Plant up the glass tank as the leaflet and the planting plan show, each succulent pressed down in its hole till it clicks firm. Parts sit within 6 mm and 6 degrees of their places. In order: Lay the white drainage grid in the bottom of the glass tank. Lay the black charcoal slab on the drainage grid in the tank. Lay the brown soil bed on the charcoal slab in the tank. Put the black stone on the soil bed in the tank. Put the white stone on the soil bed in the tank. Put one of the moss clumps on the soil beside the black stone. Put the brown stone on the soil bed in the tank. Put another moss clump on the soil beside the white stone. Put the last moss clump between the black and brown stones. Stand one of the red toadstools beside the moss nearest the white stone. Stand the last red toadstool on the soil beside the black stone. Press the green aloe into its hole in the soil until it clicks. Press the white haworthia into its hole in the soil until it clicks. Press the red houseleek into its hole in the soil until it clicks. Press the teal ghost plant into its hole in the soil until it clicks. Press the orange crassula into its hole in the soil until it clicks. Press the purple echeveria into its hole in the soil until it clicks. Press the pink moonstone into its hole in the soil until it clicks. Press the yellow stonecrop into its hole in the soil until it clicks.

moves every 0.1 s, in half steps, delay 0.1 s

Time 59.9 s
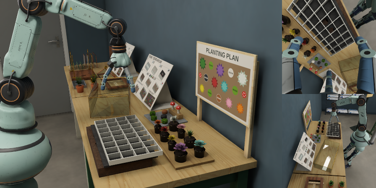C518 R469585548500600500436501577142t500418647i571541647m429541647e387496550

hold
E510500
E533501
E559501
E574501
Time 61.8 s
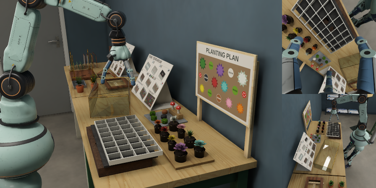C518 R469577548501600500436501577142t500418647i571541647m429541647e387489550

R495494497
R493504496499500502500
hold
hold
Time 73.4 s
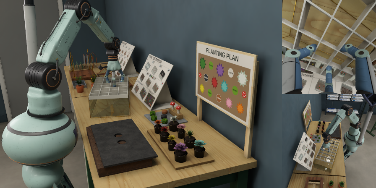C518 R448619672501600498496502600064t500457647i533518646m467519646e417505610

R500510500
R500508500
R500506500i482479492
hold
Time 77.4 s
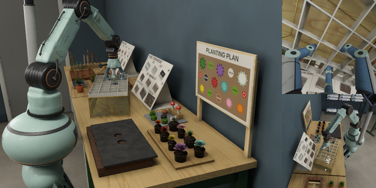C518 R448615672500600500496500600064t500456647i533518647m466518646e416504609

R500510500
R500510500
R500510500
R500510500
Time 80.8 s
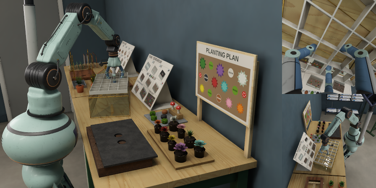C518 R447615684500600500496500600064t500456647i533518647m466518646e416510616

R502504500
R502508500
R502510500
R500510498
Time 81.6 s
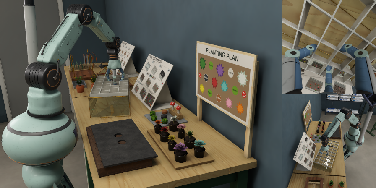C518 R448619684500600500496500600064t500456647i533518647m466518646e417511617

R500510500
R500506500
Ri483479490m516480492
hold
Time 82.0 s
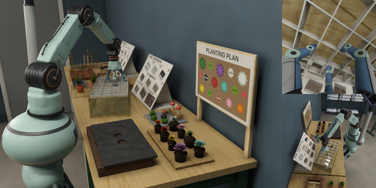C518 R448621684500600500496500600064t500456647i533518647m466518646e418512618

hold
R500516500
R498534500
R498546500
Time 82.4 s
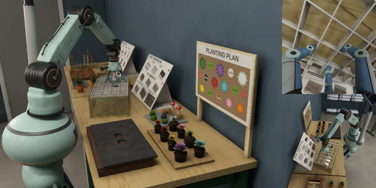C518 R447623684500600500496500600064t500456647i533517646m466518646e418513618

R500548500
R500554500
R500558500
R500560500
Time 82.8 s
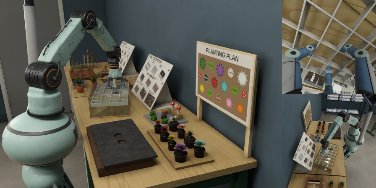C518 R447635684500600500496500600064t500456647i533517646m466517646e420518622

R500556500
R500542500
R500530500
R500522500
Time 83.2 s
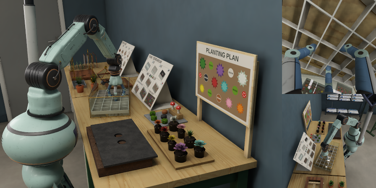C518 R447646684500600500496500600064t500456647i533517646m466517646e422525626

R500518500
Ri484479491m517480492
R498502500
hold
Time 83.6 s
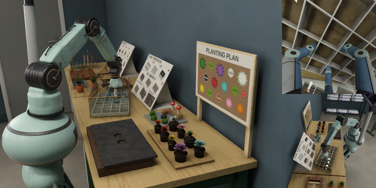C518 R448649684500600499496501600064t500456647i533517646m466517646e422527627

hold
R500500498502500500500t500522495i486488495m513485495
Rt500508499i496495499m505495499
R500500500t500499500i501500500m499500500
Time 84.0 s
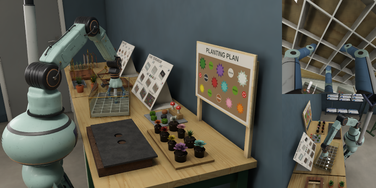C518 R447649684500600500496500600064t500456647i533518646m466518646e422527627

Rt500497500i503501500m497501500
Rt500495500i504502500m496502500
Rt500492500i512507500m490507500
Rt500492500i511507500m489508500
Rt500499500i507505500m491507500
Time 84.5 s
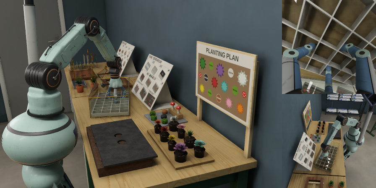C518 R447649684500600500496500600075t500450647i538521647m462520646e422527627

Rm495505500
Ri499500500
Rt500502500m501500500
hold
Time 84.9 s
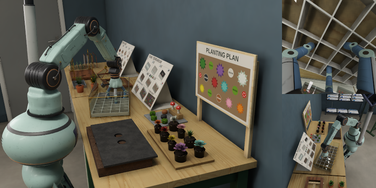C518 R447649684500600500496500600088t500449647i544525647m454527646e422527627

Rm502498500
R500496500m502498500
R500476500m502498500
R500452498m501500500
R502430490498508500500t500504500i494497500m505497500
R502420476496516501500t500503500i498499500m503499500
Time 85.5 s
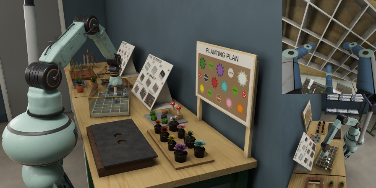C518 R447644684500600500496500600086t500449647i544525647m456526646e421524625

R506420452496522501500t500507499i491495499m509495499
R507428430496524501500t500500499i499500500m501500500
R508438414496524501500t500501500m500499500
R509452406496524501500i502501500m499500500
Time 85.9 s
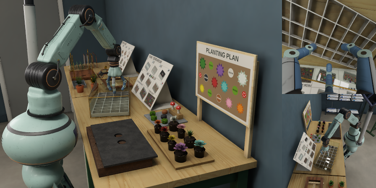C518 R448627674499600498510502599073t500455646i538522646m462522646e419511615

R510462400496526501500t500501500
R511470396496526501500i499499500
R511478394494524501500t500505499i494496499m506497499
R511482394494524501500t500503500i498499500m502499500
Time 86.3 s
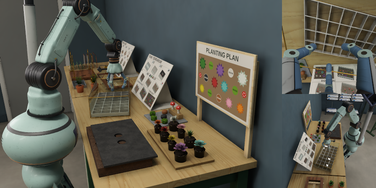C518 R450618653498600497529504596075t500454646i539523646m461523646e417499600

R511486394496524501500t500507499i492495498m509495499
R511490392496524501500t500499501i500500501m500500501
R511494392493524503500t500503500i495497500m505497500
R512496390493526503500t500500501i500500501m499500501
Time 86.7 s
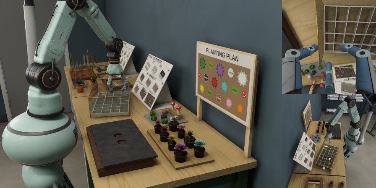C518 R453615630497600495545506589063t500460646i534519646m466519646e415491587

R512500390496526501500i501500500m499500500
R510502390496524501500i500500501m500500501
R509504392495524503500t500501500i501501500
R511506392495524503500i499500500m501500500
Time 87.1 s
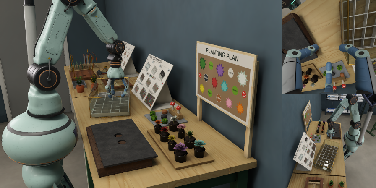C518 R455615606494600493561509579063t500460647i534519646m466519646e414488576

R513508393496524501500t500506499i494497499m506497499
R512510390496524501500t500504500i498499500m502499500
R512512390495524503500t500506499i492495498m508495498
R513514393493524503500t500499500i500500501m500500501
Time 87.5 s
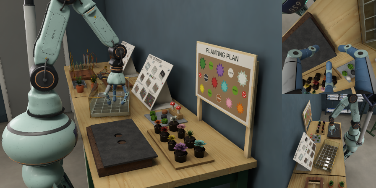C518 R457617583490599493574512566056t500464646i531518646m469518646e414486568

R511518392494524501500t500501500
R511520392496524501500i501501501m499501501
R511524392495524503500t500504500i495497499m505497499
R513528395495524503500t500502501i498499500m502499500
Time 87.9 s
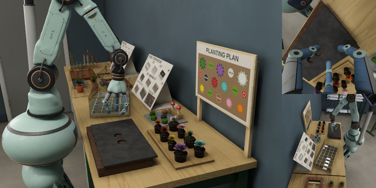C518 R459620560487599493585515551053t500465646i530517647m470517647e419487561

R510534398495524503500t500504499i493496498m507496498
R509536406498522502500t500501500i501500500m499501500
R507538430498518502500m499501500
R505536458496512501500
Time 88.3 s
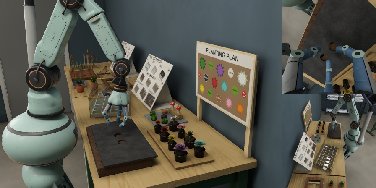C518 R461627538483598495592518535043t500469646i525515646m475514646e428492551

R503524482
R501508494498502500500
hold
hold
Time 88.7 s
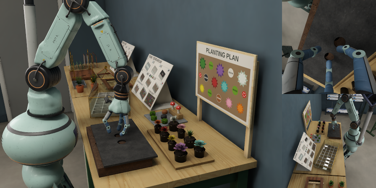C518 R462632533482598494594519529047t500468646i528516646m473516646e433495548

hold
R500506500
R500510502
R500512502
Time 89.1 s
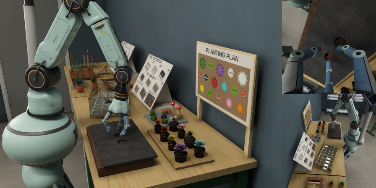C518 R462632533482598494594519529048t500468646i528516646m473516646e433495548

R500512500
R498510500
R498510500
R500512500
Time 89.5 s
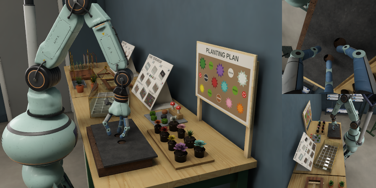C518 R462635533482598494594519529048t500468646i528516646m473516646e435497547

R500512500
R500512500
R500512500
R500510500
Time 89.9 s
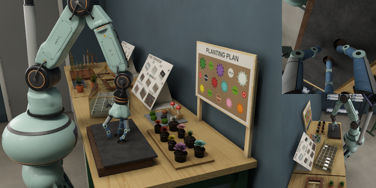C518 R462637533482598494594519529048t500468646i528516646m473516646e437498547

R500510500
R500512500
R500512500
R500512500
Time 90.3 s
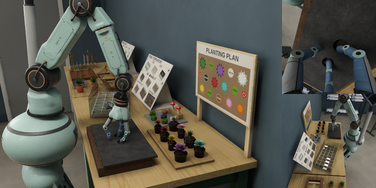C518 R462640533482598494594519529047t500468646i528516646m473516646e439500546

R500500500
Ri500502501m499501501
Ri500501501
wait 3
Rt500505500i495497500m505497500
Rt500511500i489494500m510494500
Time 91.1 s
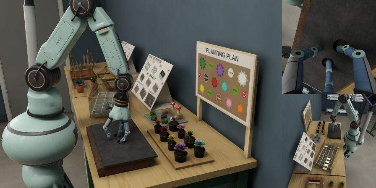C518 R462640533482598494594519529048t500468646i528516647m472516646e439500546

Rt500511500m510494500
Rt500508500
R498500500t500501499i495498497m503498498
Rt500504497i489495494m510495495
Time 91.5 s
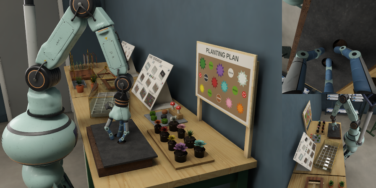C518 R462640533482598495594518529030t500479646i522512648m479511647e439500546

Rt500509495i483491490m516492491
hold
R500502500t500505498i486494494m513495494
Rt500502499i485496494m514496494
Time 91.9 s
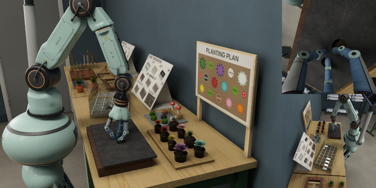C518 R462640533482598494594519529020t500487642i519507644m481507645e439500546

Rt500501500i484496494m515496494
Rt500502499i484495493m516496493
Rt500503499i483495492m517495492
Ri483495492m518496492
hold
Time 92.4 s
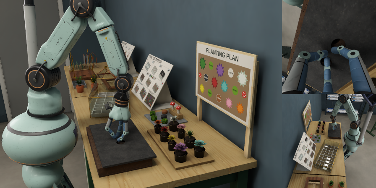C518 R462640533482598494594519529017t500490641i519505645m481504645e439500546

hold
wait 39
R498498500500500498500
R498496500501500496500
R500494500501500496500
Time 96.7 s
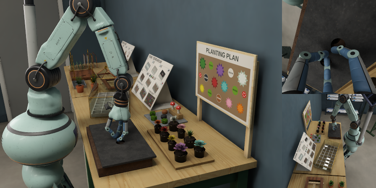C518 R462640533483598495594518529015t500491640i519504645m481504645e439500546

R500492500501500496500i482497492m517497492
R500490500503500496500
R500486500503500496500
R498472500501500496500
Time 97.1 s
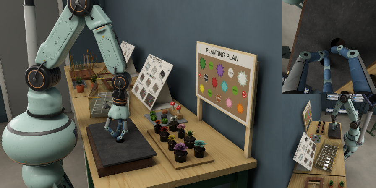C518 R462638533486599496594515529015t500491640i519503645m481504645e437498546

R498456502
R497442516500502500500
R497438534500504500500
R493444558500504500500
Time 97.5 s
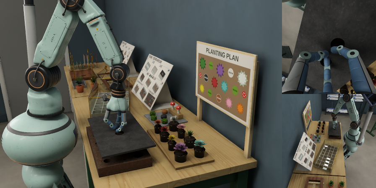C518 R461628535487599496595513529015t500491640i519503645m481504645e429493549

R490452577500504502500
R488460589502504502500
R485466593502506500500
R485472595
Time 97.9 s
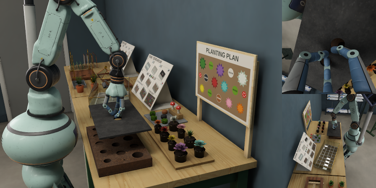C518 R459618552487599496596514526015t500491640i519503645m481504645e418487556

R484476597502504500500
R486480599502506500500
R486484599502506500500
R486486599502506500500
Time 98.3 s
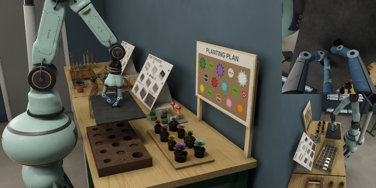C518 R455613573488599496597513522015t500491640i519503645m481504645e410484562

R484486599
R486488599502504502500
R486492599502506502500
R486492599502506500500
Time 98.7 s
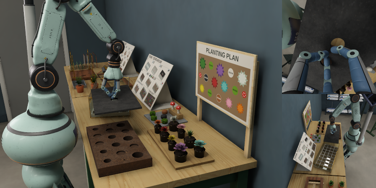C518 R452611594487599497597513518015t500491640i519503645m481504645e409484568

R486492599504504501500
R484494599504504501500
R484496601502506500500
R486498599502506500500
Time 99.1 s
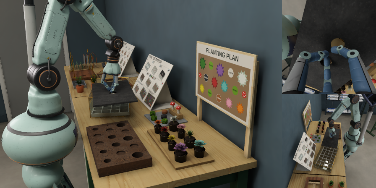C518 R448609615487599498598513515015t500491640i519503645m481504645e410486575

R486498599502506500500
R486500599
R486500601502504500500
R486502601502506500500
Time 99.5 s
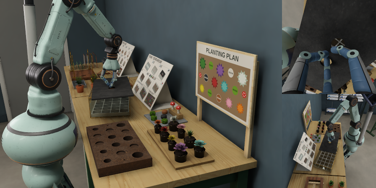C518 R445609636487599498598513512015t500491640i519503645m481504645e412489585

R484504599502506500500
R484506599502504500500
R486506597502504500500
R488508589502506500500
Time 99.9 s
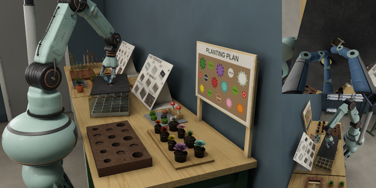C518 R441609658487599499599513508015t500491640i519503645m481504645e414495597

R490512577
R491514557502502500500
R494516538502502500500
R497510520
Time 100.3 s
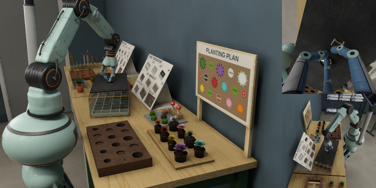C518 R439612673486599500599514505015t500491640i519503645m481504645e415502607

hold
hold
hold
hold
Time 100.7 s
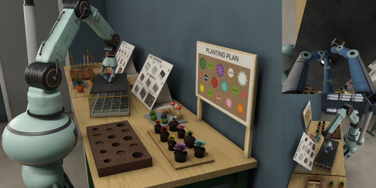C518 R439613674486599500599514505015t500491640i519503645m481504645e416504609

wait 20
R500504500
R500508500500502500500
R500510500
R502510500500502500500
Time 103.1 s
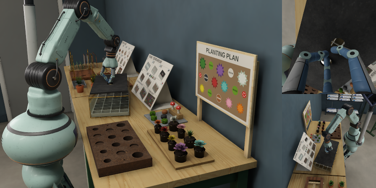C518 R439614674486599501599514505015t500491640i519503645m481504645e416504610

R502510500
R500510500500502500500
R500510500
R500510500
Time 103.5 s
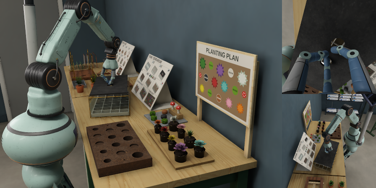C518 R439616674486599501599514503015t500491640i519503645m481504645e416505611

R500510500
R500510500
R500510500
R500510500
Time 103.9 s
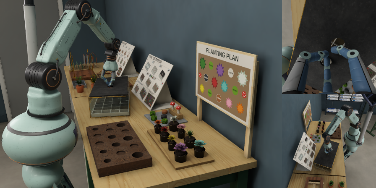C518 R439619674486599501599514503015t500491640i519503645m481504645e417506611

R500506500
R500502500
hold
hold
hold
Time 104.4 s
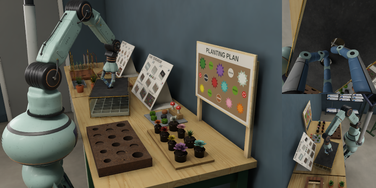C518 R439620674486599501599514503015t500491640i519503645m481504645e417507612

R500516500
R500534500
R500548500
R500554500
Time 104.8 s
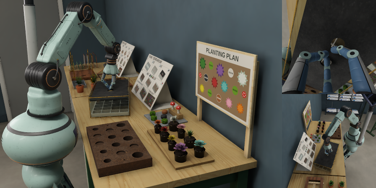C518 R439625674486599501599514503015t500491640i519503645m481504645e418508614

R500556500
R500558500
R500548500
R500534500
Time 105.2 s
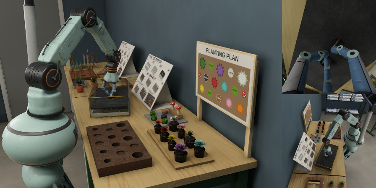C518 R439638675486599500599514503015t500491640i519503645m481504645e421515618

R500524500
R500520500
hold
R500502500
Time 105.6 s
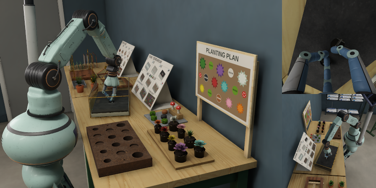C518 R439643675486599501599514503015t500491640i519503645m481504645e422519621

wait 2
R500496500t500498501i484498493m516498493
R500494500t500491503i492502497m508502497
Rt500483505i503508501m497508501
Rt500481505i508511502m493511502
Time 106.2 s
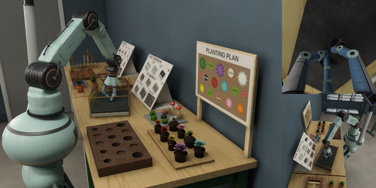C518 R439643675486599501599514503017t500489641i519503645m481504645e422518621

Ri509510502m491509502
Ri507506501m494506501
R500496500i502503500
R500476498m500501500
